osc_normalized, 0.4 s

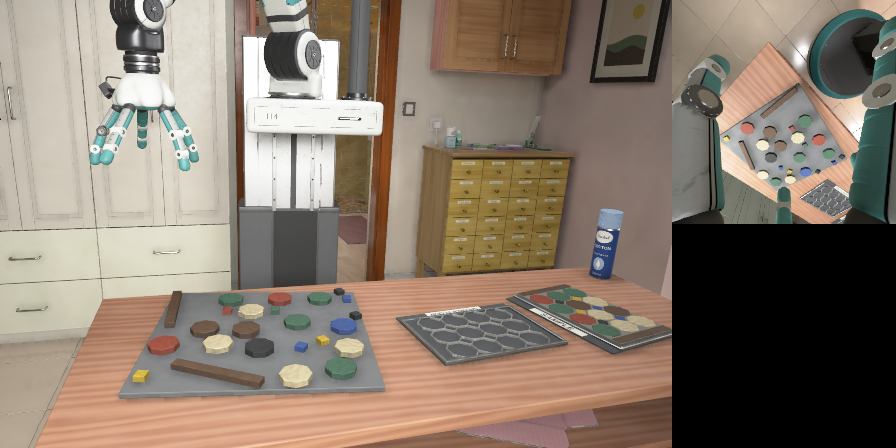R 416 -275 286, 0 0 -100, 0 100 0, 158, tips 0 -90 147, 113 -37 129, 53 73 147, -53 73 147, -113 -37 129. Base. Camera 1347 -52 412, -96 13 -26, 13 99 4

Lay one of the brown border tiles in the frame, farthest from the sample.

[0.084, 0.071, -0.037, 0.000, 0.003, 0.021, -0.90, 0.000, 0.048, 0.000, 0.000, 0.000, 0.000, -0.030, -0.040, 0.000, 0.030, -0.040, 0.000, 0.000, 0.000, 0.000, 0.000, 0.000, 0.000]
